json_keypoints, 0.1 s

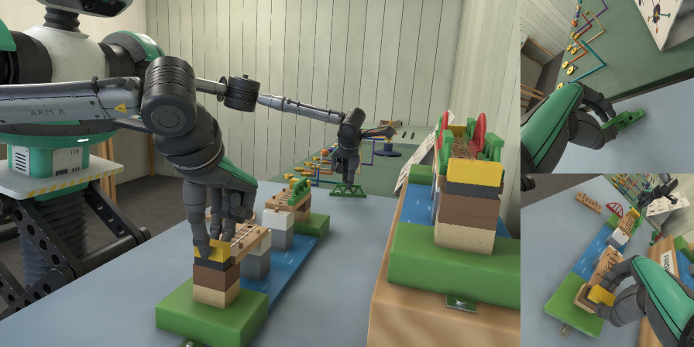R 528 -191 122, 1 1 -100, -3 100 1, 24, tips 15 27 124, 24 66 125, 7 66 125, -10 43 56, -22 42 50. L 578 525 41, 0 1 -100, 29 -96 -1, 12, tips 15 -33 124, 24 -60 125, 6 -60 125, -10 -40 66, -21 -39 60. Base. Camera 770 -601 331, -38 89 -23, 92 40 2
{"right": {"points": [526.1, -191.8, 242.2, 528.2, -212.9, 122.1, 526.9, -169.0, 122.4], "thumb": [14.8, 26.9, 124.2], "index": [23.6, 66.0, 125.0], "middle": [6.6, 65.7, 125.3], "ring": [-9.9, 43.2, 55.6], "little": [-21.9, 42.1, 50.4]}, "left": {"points": [577.2, 523.8, 161.2, 582.3, 510.1, 41.0, 572.9, 540.6, 41.4], "thumb": [15.3, -33.4, 124.3], "index": [23.7, -60.2, 125.4], "middle": [6.2, -60.3, 125.2], "ring": [-10.0, -39.8, 66.0], "little": [-21.0, -39.0, 59.6]}, "base": [0.0, 0.0, 0.000]}

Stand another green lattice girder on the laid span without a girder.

{"right": {"points": [526.3, -192.8, 243.8, 528.7, -220.3, 123.7, 526.9, -163.7, 124.0], "thumb": [14.8, 20.7, 124.2], "index": [23.6, 72.2, 124.9], "middle": [6.6, 72.8, 125.3], "ring": [-9.9, 41.6, 59.7], "little": [-21.5, 40.0, 54.0]}, "left": {"points": [576.6, 523.9, 160.6, 580.7, 513.7, 40.5, 573.6, 537.0, 40.7], "thumb": [15.3, -37.3, 124.3], "index": [23.7, -55.3, 125.4], "middle": [6.2, -55.5, 125.2], "ring": [-10.0, -39.8, 66.4], "little": [-21.0, -38.9, 59.6]}, "base": [0.0, 0.1, 0.000]}
